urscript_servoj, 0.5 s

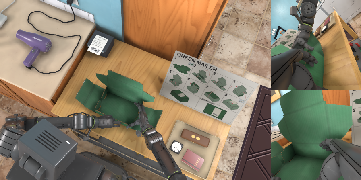R joints 22 55 -65 106 58 -1 51, 432 -95 856, -2 83 -55, 99 9 11, 81, tips 14 -26 94, 17 103 95, 3 104 95, -9 106 92, -24 101 75. L joints 12 32 -60 121 14 -46 4, 347 -25 831, 25 -15 -96, -43 87 -25, 63, tips 13 -2 104, 19 -77 106, 5 -77 105, -8 -34 55, -18 -33 50. Torso joints 772. Base. Camera 86 -252 2230, 33 13 -94, 41 -91 2
servoj([0.3925, 0.9683, -1.1293, 1.8538, 1.0175, -0.0225, 0.8832]) # right
rq_move(0) # right
set_thumb([0.014, -0.026, 0.094]) # right
set_index([0.017, 0.103, 0.095]) # right
set_middle([0.003, 0.104, 0.095]) # right
set_ring([-0.009, 0.106, 0.092]) # right
set_little([-0.024, 0.101, 0.075]) # right
servoj([0.2048, 0.5640, -1.0505, 2.1095, 0.2462, -0.8011, 0.0680]) # left
rq_move(57) # left
set_thumb([0.013, -0.002, 0.104]) # left
set_index([0.019, -0.077, 0.106]) # left
set_middle([0.005, -0.077, 0.105]) # left
set_ring([-0.008, -0.034, 0.055]) # left
set_little([-0.018, -0.033, 0.050]) # left
set_torso([0.772])
set_base([0.000, 0.000, 0.0000])

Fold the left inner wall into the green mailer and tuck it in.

servoj([0.4015, 0.9654, -1.1435, 1.8466, 1.0217, -0.0156, 0.8854]) # right
set_thumb([0.013, -0.022, 0.096]) # right
set_index([0.017, 0.103, 0.096]) # right
set_middle([0.004, 0.104, 0.096]) # right
set_ring([-0.010, 0.106, 0.092]) # right
set_little([-0.024, 0.102, 0.074]) # right
servoj([0.2050, 0.5637, -1.0501, 2.1099, 0.2466, -0.8021, 0.0685]) # left
rq_move(56) # left
set_thumb([0.013, -0.002, 0.105]) # left
set_ring([-0.009, -0.034, 0.056]) # left
set_base([0.000, 0.000, 0.0001])
